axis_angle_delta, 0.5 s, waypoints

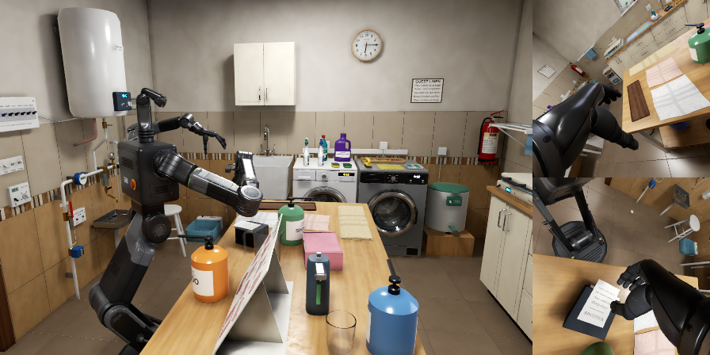R 328 -201 1029, 10 -35 -93, -25 90 -36, 36, tips 15 21 124, 21 72 126, 4 73 125, -12 73 122, -27 75 109. L 450 202 1233, 21 -15 -97, -79 55 -26, 94, tips 15 8 124, 21 -101 125, 4 -101 126, -13 -101 122, -28 -101 104. Base. Camera -566 -1540 1537, 61 76 -23, 78 -62 -1

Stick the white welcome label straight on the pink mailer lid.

right position: -0.5 -0.3 -1.5; rotation: -0.76 -0.26 0.59 5.9; gripper: 3.7; thumb: 0.0 -0.2 0.0; index: 0.0 0.1 0.0; middle: 0.0 0.0 0.0; ring: 0.0 0.0 0.0; little: 0.0 0.0 0.0
left position: 0.0 0.0 0.0; rotation: 0.15 -0.99 0.02 0.3; thumb: 0.0 -0.1 0.0; index: 0.0 -0.1 0.0; middle: 0.0 0.0 0.0; ring: 0.0 0.0 0.0; little: 0.0 0.0 0.1
base: 0.1 0.0 0.0
